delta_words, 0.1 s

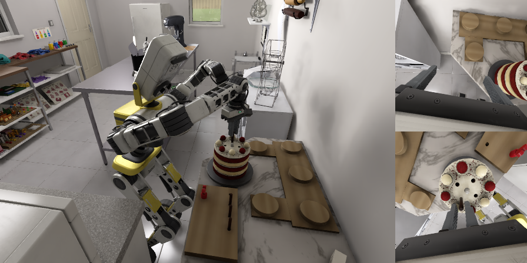R 149 484 767, 0 100 0, -81 0 -58, 18. L 194 478 1000, 47 87 -16, -32 0 -95, 110. Base. Camera 676, 0 53 85, 100 0 0

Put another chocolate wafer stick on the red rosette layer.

R left 1 up 19 near 1 tipaway 0 B500500500
